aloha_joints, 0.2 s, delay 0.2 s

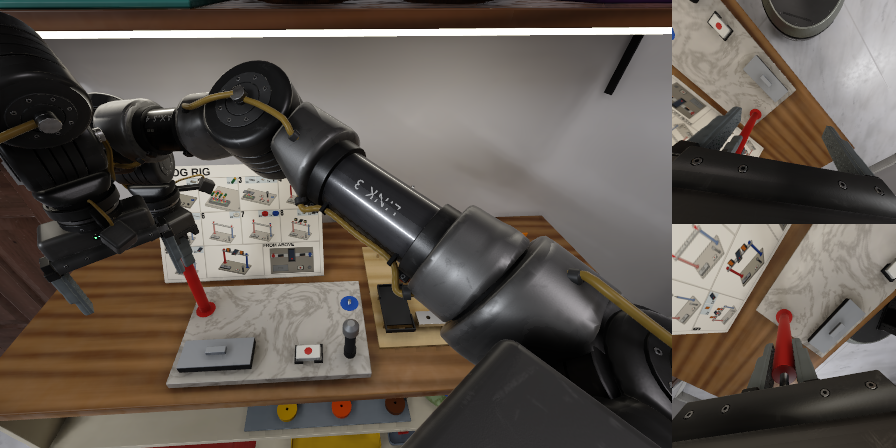R joints 108 -5 -125 49 -74 37 39, 653 -87 195, 0 0 -100, -96 -26 0, 23. L joints 117 -4 -101 76 -85 29 169, 528 -7 285, 0 0 -100, 0 100 0, 110. Torso joints 676. Base. Head -38 38. Camera 118 -54 625, 61 -49 -62, -62 -78 0
[2.037, -0.067, -1.761, 1.325, -1.476, 0.504, 2.942, 1.00, 1.882, -0.088, -2.176, 0.858, -1.284, 0.639, 0.677, 0.21, 0.676, 0.000, 0.000, 0.000, -0.670, 0.669]

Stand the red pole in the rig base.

[2.036, -0.065, -1.761, 1.326, -1.475, 0.503, 2.942, 1.00, 1.871, -0.091, -2.155, 0.839, -1.310, 0.625, 1.607, 0.17, 0.677, 0.000, 0.000, 0.000, -0.670, 0.669]
